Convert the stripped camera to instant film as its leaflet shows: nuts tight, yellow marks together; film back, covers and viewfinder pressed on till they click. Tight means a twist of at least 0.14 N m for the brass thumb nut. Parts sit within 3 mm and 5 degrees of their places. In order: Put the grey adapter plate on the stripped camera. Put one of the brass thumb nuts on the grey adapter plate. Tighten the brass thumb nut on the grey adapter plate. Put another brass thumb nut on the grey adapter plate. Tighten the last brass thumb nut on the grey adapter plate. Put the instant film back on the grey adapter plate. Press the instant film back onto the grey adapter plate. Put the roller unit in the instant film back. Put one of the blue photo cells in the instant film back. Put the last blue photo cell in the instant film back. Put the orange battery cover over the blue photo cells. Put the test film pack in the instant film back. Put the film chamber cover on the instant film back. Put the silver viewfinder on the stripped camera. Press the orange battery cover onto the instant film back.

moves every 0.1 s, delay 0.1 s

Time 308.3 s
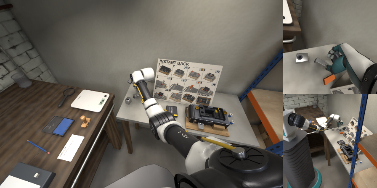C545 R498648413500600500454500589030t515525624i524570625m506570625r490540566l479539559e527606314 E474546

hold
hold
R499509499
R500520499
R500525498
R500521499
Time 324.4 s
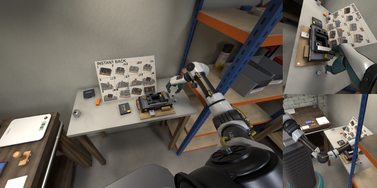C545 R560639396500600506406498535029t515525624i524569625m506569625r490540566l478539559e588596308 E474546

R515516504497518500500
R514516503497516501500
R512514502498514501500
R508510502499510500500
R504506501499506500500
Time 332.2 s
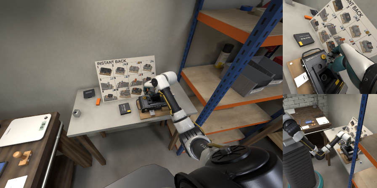C545 R517642391496600501428497570007t515535624i524556625m506557625r490543556l478542551e558617302 E474546

hold
hold
Rt501505499i499496499m500498499
Rt499500500i500499500m500499500
Rt500498500i500502500m500502500
R500498498t500495500i500504500m500504500
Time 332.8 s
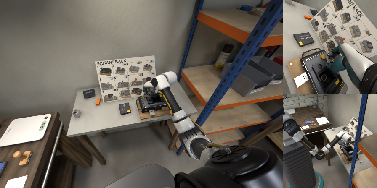C545 R517642391496600501428496570008t515534624i524558626m506557625r490543556l478542551e558617302 E474546

Rt500493500i500507499m500507499r500499502l500499501
Rt500493501i499507500m500507500r500497503l500498504
Rt500494501i500504500m500504500r500498506l500499503
R499499499t500495500r500499504l501499505
R499499499t500495500l500500503
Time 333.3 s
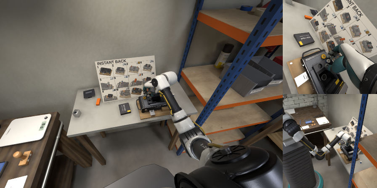C545 R517642391496600501428497570023t515528624i524565626m506565625r490540560l478540554e558617302 E474546

Rr500500502l500500503
R499494499t501497501m501500500r500500502l500500502
R499487499r500500502
R499481499t500503501r500500502
R500480498t500505500r500500502l501500501
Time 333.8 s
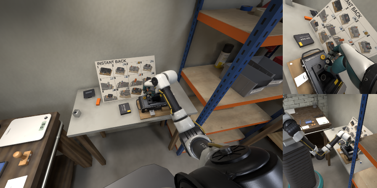C545 R517639391496600501428497570027t515523625i524565626m507565625r490541564l478540558e558617302 E474546

R500484498r500500502
R499488499
R499493499l500499501
hold
hold
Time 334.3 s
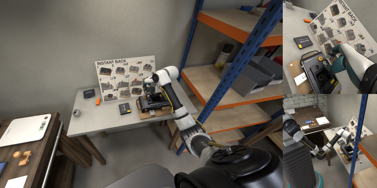C545 R517633391496600501428497570022t515528625i524565625m507565625r490540566l479539560e559615304 E474546

hold
R509497503t500496500i499504500m500504500
R520496508500501499500
R533497513500502499500
R540499516500503499500t500499500i500501500
R546502519500503499500
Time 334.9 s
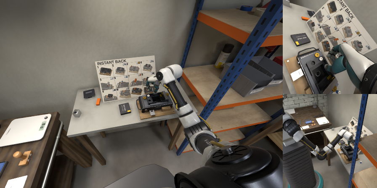C545 R525633394497600501429497571029t515525625i523569626m507569625r490540566l479539560e565612306 E474546

R547505519500504499500
R547510519500505499500
R546514519500505499500
R544518518500505499500
R541520517500506499500
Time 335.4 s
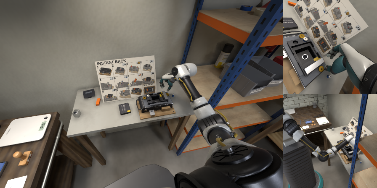C545 R549638405498600500435499576029t515525625i523569626m507569625r490540566l479539560e576603310 E474546

R533519513501505499500
R526516510501504499500
R517511506501503499500
R510506503500502499500
R504502501500501499500
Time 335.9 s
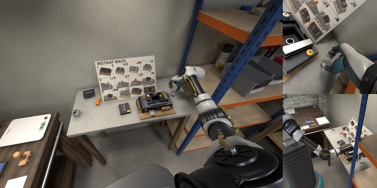C545 R566648412499600500441499581029t515525625i523569626m507569625r490540566l479539560e576599314 E474546

R501500500
R500499499
hold
hold
R499509498
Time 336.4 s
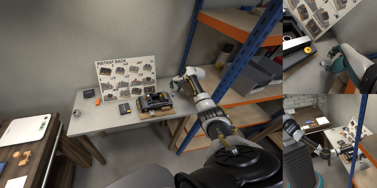C545 R567649413500600500442500581029t515525625i523569626m507569625r490540566l479539560e575598315 E474546

R499520498
R499524498
R500520499
R499514498
R499508498
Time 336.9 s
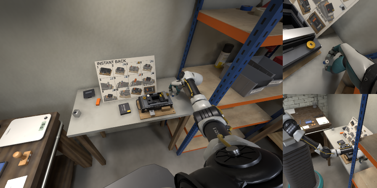C545 R567659413500600500442500581029t515525625i523569626m507569625r490540566l479539560e571599316 E474546

R500502498
hold
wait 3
Rt500506500i500495500m500495500
hold
Ri500494500
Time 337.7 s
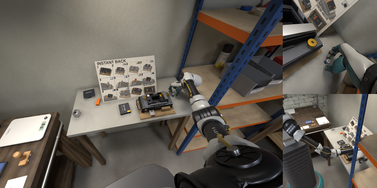C545 R567661413500600500442500581028t515526625i524568626m507568625r490540566l479539560e570599316 E474546

Rt500505500i500494500m500495500
Rt500504500i500494500m500495500
Rt500505500i500494500
Rt500505500i500494500m500495500
Rt500500499i500499499m500495500
